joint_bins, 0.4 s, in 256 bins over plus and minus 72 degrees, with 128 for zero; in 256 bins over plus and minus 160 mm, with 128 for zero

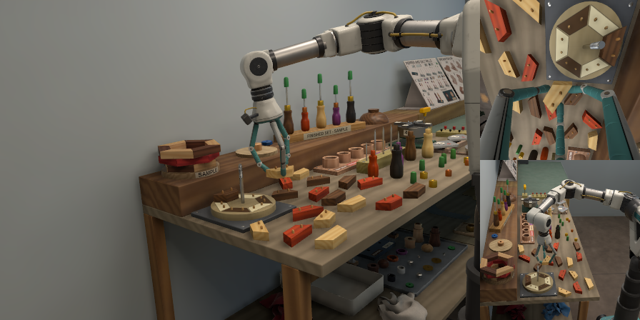R joints 101 29 -108 78 -80 88 -99, 566 -127 109, -10 -12 -99, 82 -57 -1, 39, tips 0 -30 199, 21 12 198, -20 13 198. Torso joints 379. Base. Camera -88 832 403, 62 -75 -22, -78 -62 -7

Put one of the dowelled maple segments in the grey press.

120 110 129 86 134 131 145 35 128 128 128 128 128 128 128 128 128 128 128 128 128
